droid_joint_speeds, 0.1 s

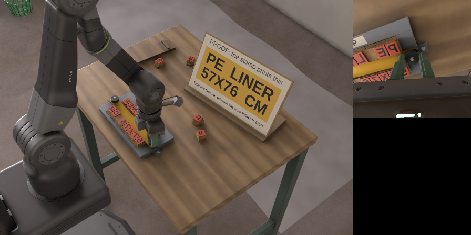R joints -1 29 121 -1 29 15, 364 -62 46, 1 -1 -100, -23 -97 0, 26. Torso joints 429. Base. Camera -72 -790 1114, 39 53 -75, 81 -59 0

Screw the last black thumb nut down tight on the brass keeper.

[0.01, 0.00, -0.01, 0.03, 0.01, 2.03, 0.84, 0.000, 0.000, 0.000, 0.00]
